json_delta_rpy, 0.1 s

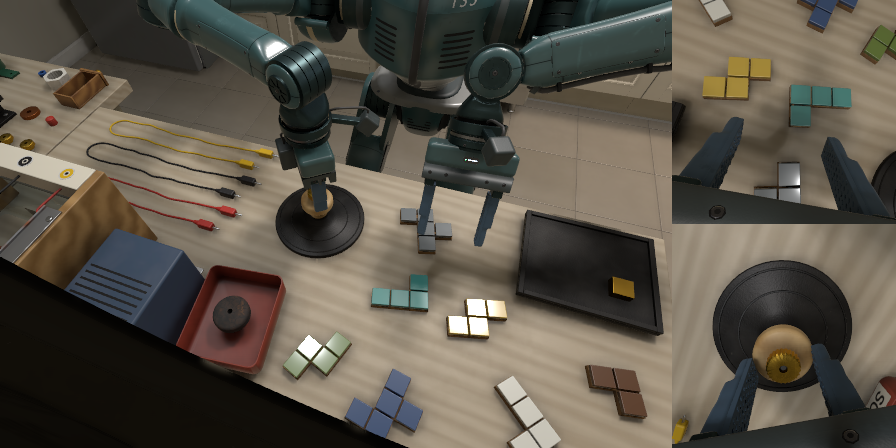R 444 -85 82, 1 0 -100, 80 60 1, 47. L 466 133 102, 54 3 -84, 7 -100 1, 68. Base. Camera 794 107 555, -52 -24 -82, -35 94 -5

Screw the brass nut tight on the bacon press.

{"right": {"position": {"x": -2.9, "y": -2.7, "z": 14.4}, "grip": 0.63}}
